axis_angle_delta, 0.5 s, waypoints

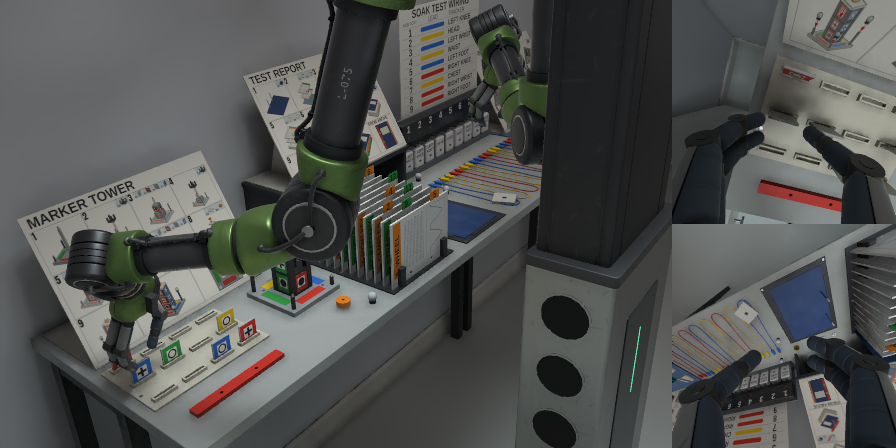R 329 -516 264, 29 -11 -95, 34 94 0, 50, tips 0 -34 145, 12 33 146, -12 33 146. L 505 368 61, 17 2 -98, 21 -98 2, 41, tips 0 30 145, 12 -29 147, -12 -29 147. Base. Camera -380 841 715, 60 -68 -43, -77 -64 -6

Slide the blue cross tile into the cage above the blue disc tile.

right position: 0.0 0.0 0.0; gripper: 4.9; thumb: 0.0 0.0 0.0; index: 0.0 0.0 0.0; middle: 0.0 0.0 0.0
left position: 0.1 0.0 -2.5; rotation: 0.30 -0.95 0.03 0.1; gripper: 4.1; index: 0.0 0.0 0.0; middle: 0.0 0.0 0.0
base: 0.0 0.0 0.0
